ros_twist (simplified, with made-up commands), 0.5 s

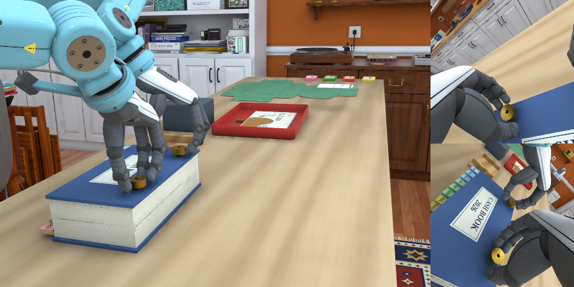R 555 -90 90, 0 0 -100, 17 98 0, 32, tips 15 23 124, 24 71 125, 7 70 125. L 556 72 91, 0 0 -100, -94 -35 0, 32, tips 14 -23 124, 24 -71 125, 6 -71 125. Base. Camera 835 -640 309, -27 92 -27, 96 28 -2

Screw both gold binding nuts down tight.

right_twist: {linear: {x: 0.001, y: -0.001, z: -0.001}, angular: {x: -0.01, y: -0.01, z: 1.26}}
right_gripper: {position: 0.027}
right_thumb: {thumb_x: 0.002, thumb_y: 0.008, thumb_z: 0.000}
right_index: {index_x: 0.000, index_y: -0.008, index_z: 0.000}
right_middle: {middle_x: 0.000, middle_y: -0.006, middle_z: 0.000}
left_twist: {linear: {x: 0.001, y: -0.002, z: -0.001}, angular: {x: -0.01, y: 0.00, z: 1.26}}
left_gripper: {position: 0.029}
left_thumb: {thumb_x: 0.002, thumb_y: -0.006, thumb_z: 0.000}
left_index: {index_x: 0.000, index_y: 0.003, index_z: 0.000}
left_middle: {middle_x: 0.000, middle_y: 0.007, middle_z: 0.000}
cmd_vel: {linear: {x: 0.000, y: 0.000}, angular: {z: 0.000}}
